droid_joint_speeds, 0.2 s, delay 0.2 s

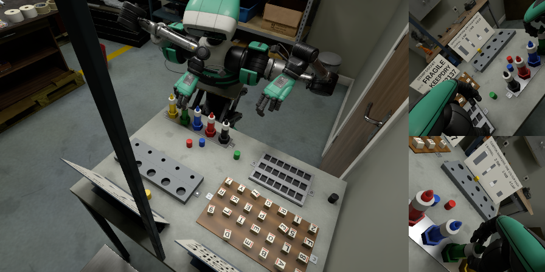R joints 148 17 -100 120 92 -92 97, 409 10 970, -1 -21 -98, 100 -4 0, 21, tips 14 28 124, 24 63 125, 6 64 125, -11 43 55, -22 42 50. L joints 149 97 -88 123 108 -93 8, 386 340 1062, 0 0 -100, -91 42 0, 47, tips 15 -16 125, 24 -78 126, 7 -77 125, -10 -40 66, -21 -39 60. Torso joints 138. Base. Camera 1084 399 1639, -61 -26 -75, -43 90 3

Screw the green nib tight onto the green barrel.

[-0.04, -0.45, -0.27, -0.81, 0.84, -0.56, 1.25, 0.94, 0.000, 0.000, 0.000, 0.000, 0.000, 0.000, 0.000, 0.000, 0.000, 0.000, 0.000, 0.000, 0.000, 0.000, 0.000, 0.00, -0.02, 0.00, -0.01, 0.00, -0.01, 0.00, 0.52, 0.000, 0.000, 0.000, 0.000, 0.000, 0.000, 0.000, 0.000, 0.000, 0.000, 0.000, 0.000, 0.000, 0.000, 0.000, -0.002, 0.000, 0.000, 0.00]
